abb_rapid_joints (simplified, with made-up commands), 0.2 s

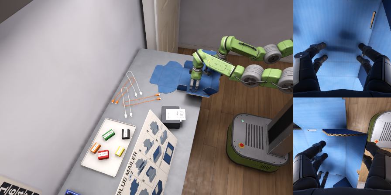R joints -17 -7 55 69 49 -137 -113, 521 -71 54, 17 1 -99, -99 -2 -17, 84, tips 19 -48 147, 18 52 146, -18 52 146, -18 -49 146. L joints -15 33 28 38 42 -122 -32, 627 50 18, 1 0 -100, -2 100 0, 80, tips 19 48 147, 18 -48 146, -18 -48 147, -18 49 147. Torso joints 682. Base. Camera 579 966 1036, 27 -55 -79, -94 -32 -9
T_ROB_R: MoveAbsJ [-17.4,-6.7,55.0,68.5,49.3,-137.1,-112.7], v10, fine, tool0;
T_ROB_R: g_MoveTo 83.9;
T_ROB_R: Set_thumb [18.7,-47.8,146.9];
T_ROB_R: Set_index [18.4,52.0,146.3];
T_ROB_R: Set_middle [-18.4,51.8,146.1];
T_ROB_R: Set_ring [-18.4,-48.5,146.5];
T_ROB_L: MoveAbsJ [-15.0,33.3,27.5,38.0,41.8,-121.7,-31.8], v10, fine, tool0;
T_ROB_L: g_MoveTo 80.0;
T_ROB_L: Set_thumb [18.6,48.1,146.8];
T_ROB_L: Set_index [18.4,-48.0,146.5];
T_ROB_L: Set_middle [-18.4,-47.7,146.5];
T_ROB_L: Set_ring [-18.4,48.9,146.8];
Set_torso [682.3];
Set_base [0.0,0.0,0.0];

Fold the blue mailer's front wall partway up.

T_ROB_R: MoveAbsJ [-15.1,7.5,55.1,49.1,57.9,-144.9,-108.1], v400, fine, tool0;
T_ROB_R: g_MoveTo 68.6;
T_ROB_R: Set_thumb [18.8,-47.2,146.9];
T_ROB_R: Set_index [18.4,45.8,147.0];
T_ROB_R: Set_middle [-18.4,46.7,147.1];
T_ROB_L: MoveAbsJ [-15.1,33.2,26.7,38.0,41.2,-121.0,-32.6], v30, fine, tool0;
T_ROB_L: g_MoveTo 79.2;
T_ROB_L: Set_index [18.4,-46.5,147.4];
T_ROB_L: Set_middle [-18.4,-47.3,146.5];
T_ROB_L: Set_ring [-18.4,45.9,146.8];
Set_base [0.1,0.1,0.0];
